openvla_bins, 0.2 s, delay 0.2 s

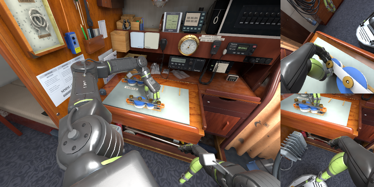R 154 259 418, -51 64 57, 29 -50 82, 96, tips 15 -12 123, 21 106 124, 4 106 125, -13 107 122, -28 104 102. L 65 35 682, 0 78 62, -73 -42 53, 24, tips 15 -27 124, 24 -67 125, 6 -65 125, -10 -43 56, -22 -42 51. Base. Head 59 38. Camera 526, 0 -78 -62

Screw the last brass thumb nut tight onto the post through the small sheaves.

128 128 128 128 128 128 255 128 128 128 128 128 128 128 128 128 128 128 128 128 128 128 128 128 128 128 76 87 78 128 128 128 128 127 128 128 128 128 128 129 131 128 129 131 128 128 128 128 128
